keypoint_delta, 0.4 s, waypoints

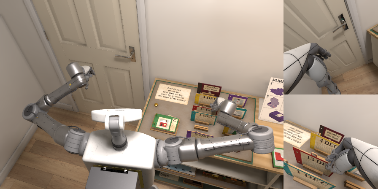R 375 1399 981, -26 96 8, 30 0 95, 0, tips 17 42 134, 27 55 136, 6 56 135, -11 58 130. L -411 1233 1128, 0 100 0, -15 0 -99, 104, tips 9 10 133, 25 -112 135, 7 -113 135, -11 -113 131. Base. Camera 1523, -5 78 63, 100 6 0

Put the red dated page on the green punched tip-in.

R500484501500500501500500501t504520492i497491497m500494497r500500500 L500500500500500500500500500 B500500500
